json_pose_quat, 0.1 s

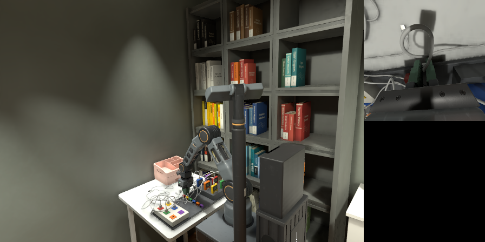R 483 -20 33, 9 0 -100, -1 -100 0, 11. Base. Camera -495 832 762, 74 -65 -18, -67 -74 -6
{"arm": {"position": [0.483, -0.020, 0.033], "rotation": [0.001, -0.999, 0.004, -0.044], "gripper": 0.011}, "base": [0.000, 0.000, 0.000]}

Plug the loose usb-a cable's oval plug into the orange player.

{"arm": {"position": [0.479, -0.021, 0.031], "rotation": [0.003, -1.000, 0.003, -0.001], "gripper": 0.009}}
